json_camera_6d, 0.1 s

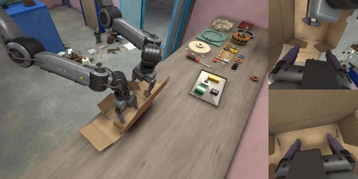R -25 123 693, 20 75 63, -63 59 -51, 94. L 40 -26 716, -13 56 82, -77 -58 28, 94. Base. Camera 1409, 2 -64 -77
{"right": {"position": [-0.025, 0.123, 0.693], "rotation": [0.750, 0.293, -0.594, -0.631, 0.588, -0.506], "gripper": 0.094}, "left": {"position": [0.040, -0.026, 0.716], "rotation": [-0.629, 0.589, -0.507, -0.766, -0.580, 0.277], "gripper": 0.094}, "base": [0.000, 0.000, 0.000]}

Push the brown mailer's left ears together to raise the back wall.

{"right": {"position": [-0.030, 0.127, 0.705], "rotation": [0.759, 0.290, -0.584, -0.621, 0.594, -0.512], "gripper": 0.094}, "left": {"position": [0.028, -0.028, 0.732], "rotation": [-0.629, 0.589, -0.507, -0.766, -0.580, 0.277], "gripper": 0.094}, "base": [0.000, 0.000, 0.000]}
